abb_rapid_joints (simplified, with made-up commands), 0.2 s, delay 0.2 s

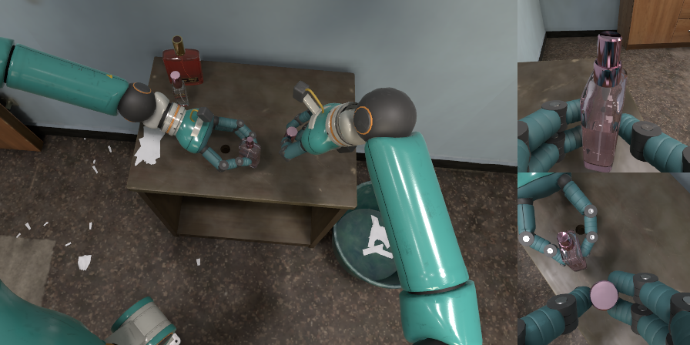R joints 105 23 -53 70 82 -76 52, 557 151 181, -6 49 -87, 98 18 3, 9, tips 0 -16 144, 12 11 146, -12 10 146. L joints 42 80 -45 106 3 16 143, 504 212 76, 51 -78 -38, -84 -55 0, 16, tips 0 17 144, 12 -16 145, -12 -17 145. Torso joints 276. Camera 296 -32 789, 26 26 -93, 76 -65 3
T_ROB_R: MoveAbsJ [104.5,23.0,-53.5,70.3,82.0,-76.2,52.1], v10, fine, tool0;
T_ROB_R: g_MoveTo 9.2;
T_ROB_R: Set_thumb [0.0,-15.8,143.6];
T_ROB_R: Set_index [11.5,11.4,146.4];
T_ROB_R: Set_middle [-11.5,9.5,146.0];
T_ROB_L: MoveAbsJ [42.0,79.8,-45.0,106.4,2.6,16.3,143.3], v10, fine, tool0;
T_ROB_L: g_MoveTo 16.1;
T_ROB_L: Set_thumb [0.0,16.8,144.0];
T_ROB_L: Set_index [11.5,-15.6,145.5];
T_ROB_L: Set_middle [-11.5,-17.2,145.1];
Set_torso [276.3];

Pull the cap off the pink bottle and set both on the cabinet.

T_ROB_R: MoveAbsJ [99.4,23.2,-57.8,69.8,76.3,-68.9,53.1], v200, fine, tool0;
T_ROB_R: g_MoveTo 0.0;
T_ROB_R: Set_thumb [0.0,5.7,133.3];
T_ROB_R: Set_index [11.5,-8.7,136.4];
T_ROB_R: Set_middle [-11.5,-9.4,136.1];
T_ROB_L: MoveAbsJ [40.9,75.3,-45.7,101.5,1.5,18.1,140.7], v100, fine, tool0;
T_ROB_L: g_MoveTo 1.2;
T_ROB_L: Set_thumb [0.0,-15.2,125.9];
T_ROB_L: Set_index [11.5,12.3,131.5];
T_ROB_L: Set_middle [-11.5,7.3,133.6];
